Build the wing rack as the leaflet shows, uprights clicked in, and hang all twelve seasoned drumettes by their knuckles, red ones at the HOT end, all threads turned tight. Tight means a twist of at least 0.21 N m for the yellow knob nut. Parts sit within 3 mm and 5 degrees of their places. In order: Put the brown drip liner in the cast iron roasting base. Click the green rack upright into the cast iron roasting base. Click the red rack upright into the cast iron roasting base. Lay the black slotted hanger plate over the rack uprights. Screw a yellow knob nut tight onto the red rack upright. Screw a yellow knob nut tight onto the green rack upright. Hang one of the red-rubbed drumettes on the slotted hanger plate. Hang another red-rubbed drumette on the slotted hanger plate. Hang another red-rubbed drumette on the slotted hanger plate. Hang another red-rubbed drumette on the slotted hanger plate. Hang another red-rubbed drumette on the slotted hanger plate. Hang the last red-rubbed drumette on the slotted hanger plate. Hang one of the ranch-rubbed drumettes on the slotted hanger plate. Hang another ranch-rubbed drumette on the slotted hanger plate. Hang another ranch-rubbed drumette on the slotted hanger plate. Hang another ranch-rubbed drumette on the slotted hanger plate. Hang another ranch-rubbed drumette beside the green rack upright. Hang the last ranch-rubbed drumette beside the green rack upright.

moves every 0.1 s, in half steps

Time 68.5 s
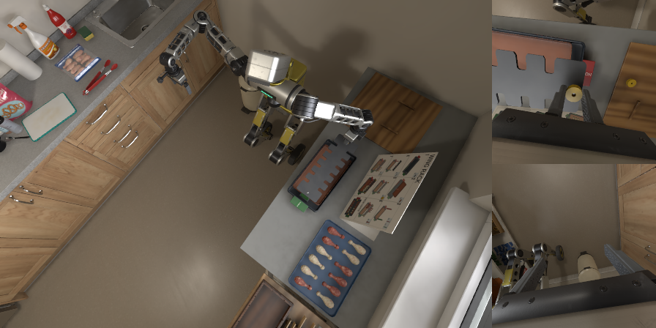C571 R382778462500600500422500563110e420726524 L602780372500600500577500564029e537693369

hold
L504502499500504498500
hold
L504502499500508500500e501502496
L504502499500548498500e501502496
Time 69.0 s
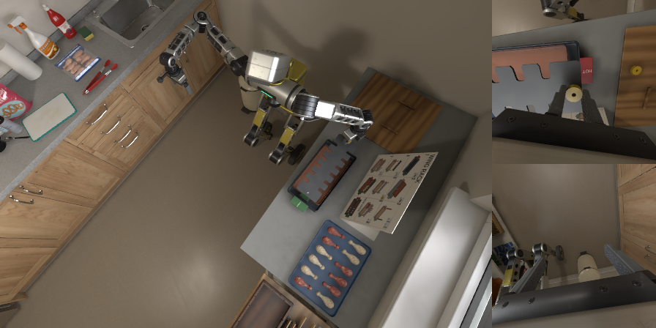C571 R382778462500600500422500563110e420726524 L602780372500600500585500552029e537692369

L504502499500592498500e500502498
L504502499500614498500e500502498
L504502499500610498500e500502498
L504502499500568498500
L502502498500524498500
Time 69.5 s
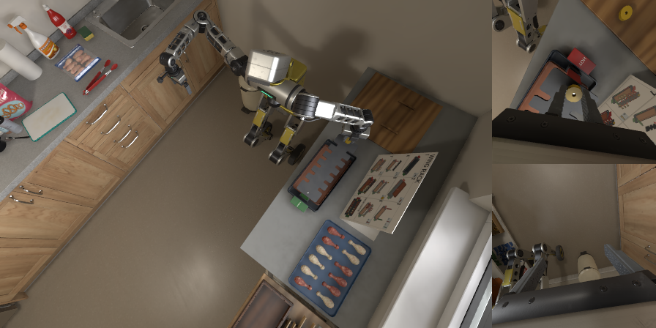C571 R382778462500600500422500563110e420726524 L602780372500600500596500471029e538692370

hold
hold
L502502498500548500500e500502498
L502502498500598500500e503496505
L502502498500616498500
